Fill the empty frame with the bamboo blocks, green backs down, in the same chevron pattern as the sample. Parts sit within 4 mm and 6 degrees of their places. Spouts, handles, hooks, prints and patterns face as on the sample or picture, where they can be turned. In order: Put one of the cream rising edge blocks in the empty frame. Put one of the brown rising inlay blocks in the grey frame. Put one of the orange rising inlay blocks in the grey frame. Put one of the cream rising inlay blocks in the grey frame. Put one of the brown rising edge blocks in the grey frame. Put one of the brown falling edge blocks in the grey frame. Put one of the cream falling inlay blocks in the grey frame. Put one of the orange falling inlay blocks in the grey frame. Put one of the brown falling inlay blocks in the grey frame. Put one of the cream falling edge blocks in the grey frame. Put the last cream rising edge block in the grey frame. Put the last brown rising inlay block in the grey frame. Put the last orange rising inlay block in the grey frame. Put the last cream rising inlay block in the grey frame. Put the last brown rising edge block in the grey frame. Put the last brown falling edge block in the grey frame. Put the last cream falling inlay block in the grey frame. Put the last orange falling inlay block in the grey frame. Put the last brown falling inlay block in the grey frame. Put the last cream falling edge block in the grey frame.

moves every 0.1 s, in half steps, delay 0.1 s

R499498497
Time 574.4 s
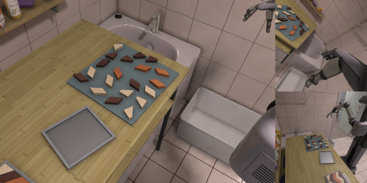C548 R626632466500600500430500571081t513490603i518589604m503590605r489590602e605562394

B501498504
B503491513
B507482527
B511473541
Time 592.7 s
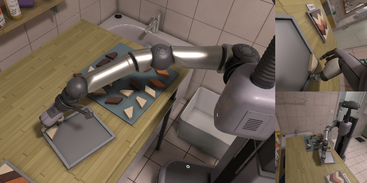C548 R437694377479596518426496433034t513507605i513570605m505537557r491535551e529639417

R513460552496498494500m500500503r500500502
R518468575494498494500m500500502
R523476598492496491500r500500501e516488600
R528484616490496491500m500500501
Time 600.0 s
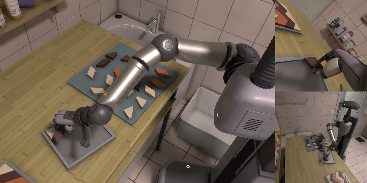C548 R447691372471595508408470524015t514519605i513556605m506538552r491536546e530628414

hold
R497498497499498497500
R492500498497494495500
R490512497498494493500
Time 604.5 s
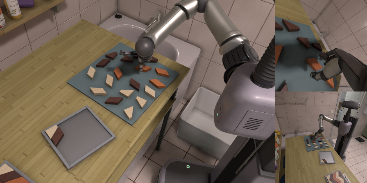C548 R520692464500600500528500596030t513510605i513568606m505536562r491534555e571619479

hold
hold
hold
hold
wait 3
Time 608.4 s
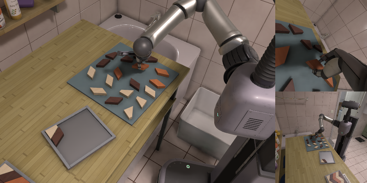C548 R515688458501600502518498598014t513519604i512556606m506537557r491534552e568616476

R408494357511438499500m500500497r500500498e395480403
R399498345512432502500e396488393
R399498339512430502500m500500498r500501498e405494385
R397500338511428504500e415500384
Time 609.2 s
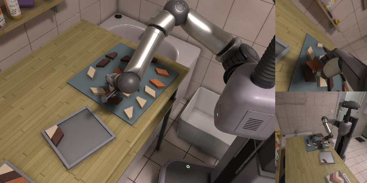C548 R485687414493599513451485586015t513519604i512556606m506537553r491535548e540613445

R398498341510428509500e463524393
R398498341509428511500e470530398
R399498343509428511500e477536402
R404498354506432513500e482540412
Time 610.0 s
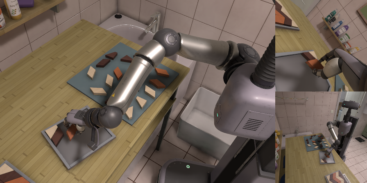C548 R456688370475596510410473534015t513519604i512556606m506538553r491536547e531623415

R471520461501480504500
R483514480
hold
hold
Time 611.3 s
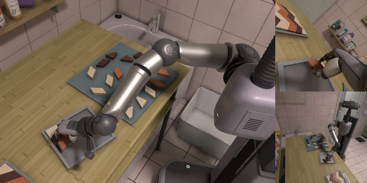C548 R451691363472596507407471524015t513519604i512556606m506538553r491536547e530628409

R496510499
R499522497
R501528498t502512498
R500526500
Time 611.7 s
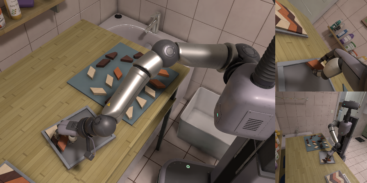C548 R450693363471595508408470523015t511519604i512555605m506538553r491536547e530629408

R495516503
R492510504
hold
hold
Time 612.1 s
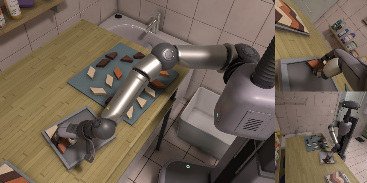C548 R450696363471595508408470523015t512519605i512555605m506538553r491537547e530632407

R500500500
hold
hold
R500498500t501507499i501494499
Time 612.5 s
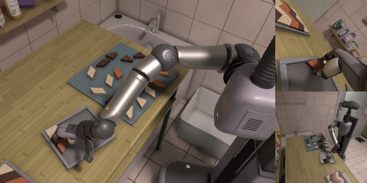C548 R449697363471595508408470523015t512519605i512555605m506538553r491537547e530632407

R500496500t499500500i500499500
Rt500498500i500501500
R500494500t500497500i500502500
R500488500t500497500i500504500
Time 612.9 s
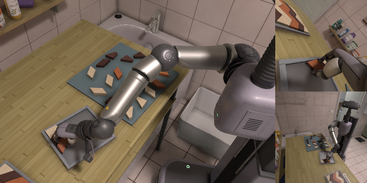C548 R449697363471595508408470523018t511516605i512556606m506538553r491537547e530632407

R503482499t500493500i500509500m500499502r500499502
R506470502t501494500i500511500m500499506r500499504e500484513
R508462509501500498500m500498506r500499504e501476521
R514456523499498497500t501499500m500499506r500499505e502464540
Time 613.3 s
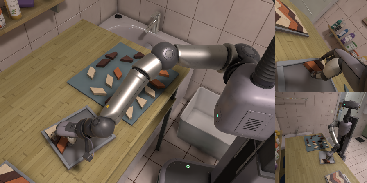C548 R449694363471595508408469523029t512510605i512566606m506536556r491535549e530630407

R521456540499498496500m499500504r500499504e503456556
R530464564498496493500r500499504
R538474586497496491500m500501502
R548484606495494488500
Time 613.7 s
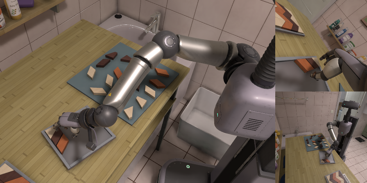C548 R452688370473596508407472522030t512510605i512569606m505536561r491534555e531625415

R556492621496494486500
R559496630497492484500e540460631
R562498633497492484500e550468632
R562498633497492484500e558476628
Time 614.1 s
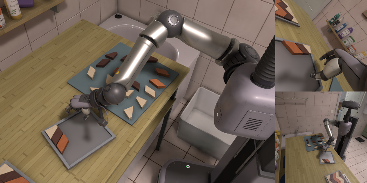C548 R460687388479598505404479519030t512510605i512569606m505537562r491534555e534617432

R562498633497492484500e568478623
R562498633497492484500e574484616
R562498633497492484500e580490610
R560502633497492484500
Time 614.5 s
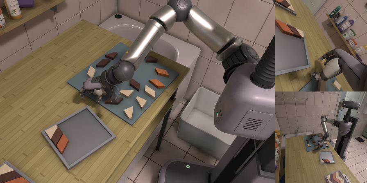C548 R469687409487599502402487515030t512510605i512569606m505537562r491534555e544613451

R560506633499492485500
R557512623499492485500
R552518611498494487500
R542524591499494489500
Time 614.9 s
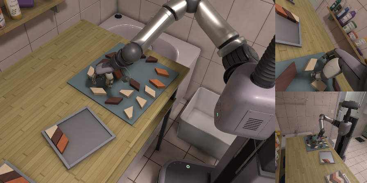C548 R478688429494600501401494511030t512510605i512569606m505537562r491534555e557613467

R533526574499496491500
R523526552
R516522535499498496500
R510516520
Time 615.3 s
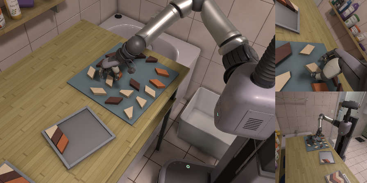C548 R483692440499600500400499509030t512510605i512569606m505537562r491534555e565615473

R506508508501500498500
hold
hold
hold
hold
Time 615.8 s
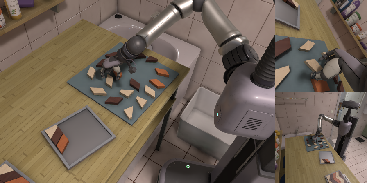C548 R484693442500600500400500509030t512510605i512569606m505537562r491534555e566616475

hold
hold
R499498496
hold
hold
R501498498
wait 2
R498508499t500505500i500495500
R496518499
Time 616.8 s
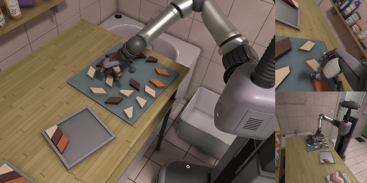C548 R484693442500600500400500509030t512510605i512569606m505537562r491534555e566616474

R496524499i500495500e491516501
R498520499t500504500i500494500
R501512498t500505500i500493500
Ri500493500
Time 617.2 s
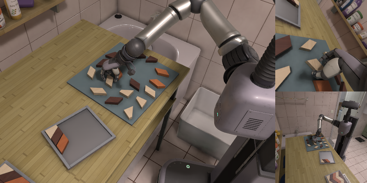C548 R484697442500600500400500509021t513516605i512561606m506537562r491534555e565617474

Rt500505500i500493500
R501498498t500505500i501493500
R501488498t500504499i501495499
R501478498t501508498i502491497m500500498r500500498
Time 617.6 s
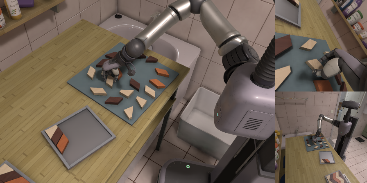C548 R484697442500600500400500509016t512518605i513557606m506537562r491534555e564618474

R500464494t501513497i502488496m500500497
R498456487r500500498
R493452470501500503500t501514497i501488497m500500497r500500498
R488458454501502504500r500500498
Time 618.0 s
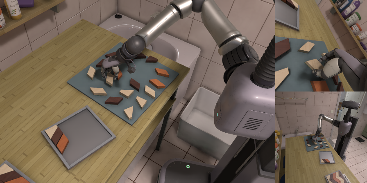C548 R483691441500600500400500509015t513519605i513555606m506537559r491534553e565615474

R479468428502504507500m500500497r500500498
R471480407501504509500
R464488383503506511500i502487496m500500497r500500498
R461494368502508513500e419496426
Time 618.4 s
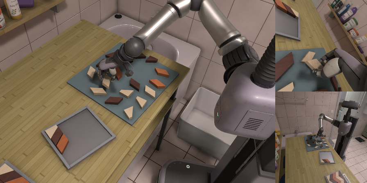C548 R480687431497600501401497510015t513519605i513556606m506537556r491534551e561612470

R458496356501508515500e414502414
R458498350501508515500t501513497m500501498r500501498e414508403
R457500347501508515500e417510391
R457500347501508515500e422514382
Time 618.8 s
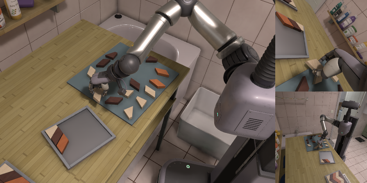C548 R473687410490599502402489515015t513519605i513555606m506537554r491535549e549612458

R457500347501508515500e431520377
R457498347501508517500r500501499e439526371
R459498348503508518500e449530366
R458500350503508516500e458536363
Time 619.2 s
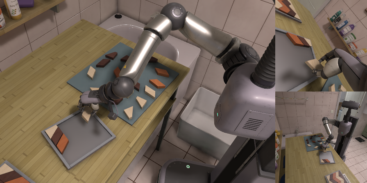C548 R465687385481598504404480519015t513519605i513555606m506538553r491536547e536615435

R461502359504508514500e470540366
R465504373502508513500
R471510394501506511500
R479518415501504511500
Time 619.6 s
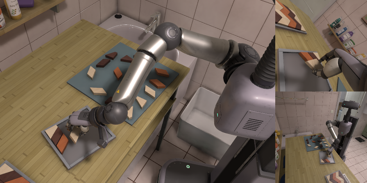C548 R460688367475597507406474523015t513519605i513555606m506538553r491536547e532620419

R484522438
R490520459500502506500
R495514477
hold
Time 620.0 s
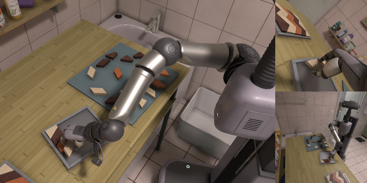C548 R457691357472596507408471524015t513519605i513555606m506538553r491536547e531627406

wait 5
R502500501
hold
hold
R499498502499500497500
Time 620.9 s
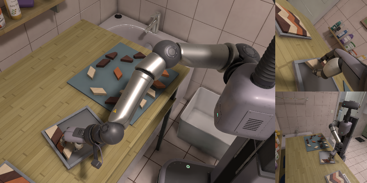C548 R457692357471595507408470524015t513519605i513555606m506538553r491536547e531627405

R497498503t502513497
R497508503499502497500
R497520501
R500526500
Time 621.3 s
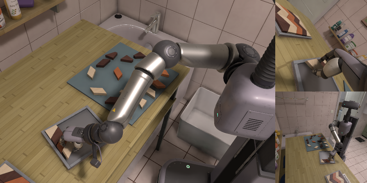C548 R456692357472596507407472525015t513519605i513555606m506538553r491536547e531627406

R500524500
R497518501
R495512503
hold
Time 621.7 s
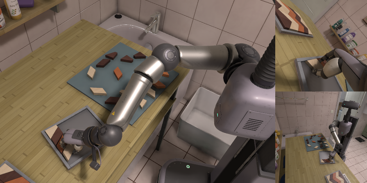C548 R456696357473596507407472525015t513519605i513555606m506538553r491536547e531630405

hold
hold
hold
R501498498t501507499i501494499
Rt499500500i500499500
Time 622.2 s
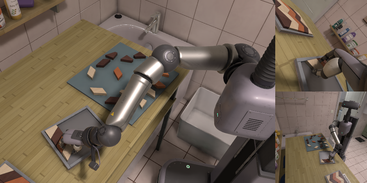C548 R455697357473596507407472525015t513519605i513555606m506538553r491536547e531631404

R498496499t500498500i500501500
Rt500497500i500502500
R500490500t500497500i500504500
R504482499t500493500i500509500m500499502r500499502
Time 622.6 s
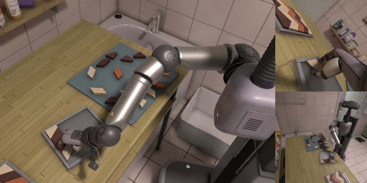C548 R455696357473596507407472525019t513516605i513558606m506538553r491536547e531631404

R507470504500498500500t500486499i500516499m500500505r500499504e500482519
R510460509500494500500i500515499m500500505r500499504
R515456524501484498500m500500505r500499505
R525456540503474497500t500497500i500504500m500499504r500499504
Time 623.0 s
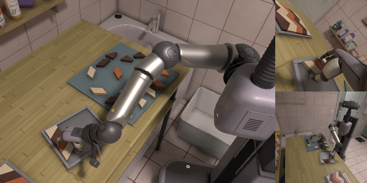C548 R456692358473596507407472524039t513504604i513574605m506537558r491535551e531628406

R539464563504460495500m500499504r500499503
R551474584506448494500
R565484605507436492500r500500501e536442661
R576492617509426492500
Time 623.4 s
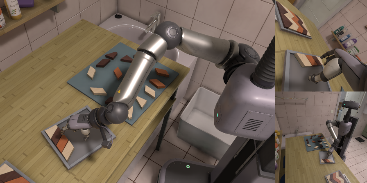C548 R461687367474596503404474503042t513502604i513576605m506536562r491534555e532619420

R583496626509418492500
R587498627511416493500
R587500627513414494500
R587500627512414495500
